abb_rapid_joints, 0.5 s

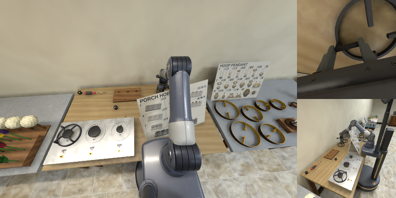R joints 3 64 64 1 52 -49, 619 -30 48, 0 1 -100, 71 -71 -1, 50. Torso joints 582. Base. Camera 15 147 778, 59 -5 -81, -9 -100 0
MoveAbsJ [3.3,64.0,64.3,0.5,52.0,-48.5], vmax, fine, tool0;
g_MoveTo 49.6;
Set_torso [581.6];
Set_base [0.0,0.0,0.0];

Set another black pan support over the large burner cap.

MoveAbsJ [3.0,60.1,65.2,0.5,55.0,-48.2], vmax, fine, tool0;
g_MoveTo 39.8;
Set_base [-0.2,0.0,0.0];
